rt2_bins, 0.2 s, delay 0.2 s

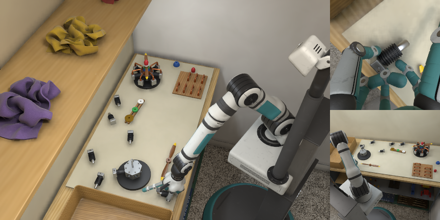R 308 459 35, 14 18 -97, 45 -89 -10, 42, tips 0 -26 147, 117 -38 125, 18 25 147, -18 25 147, 20 7 93. Base. Camera -181 1075 1487, 43 -52 -74, -77 -64 0

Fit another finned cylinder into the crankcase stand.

0 128 128 128 128 128 128 226 128 130 127 128 128 128 127 127 127 130 125 127 128 128 128 128 128 128
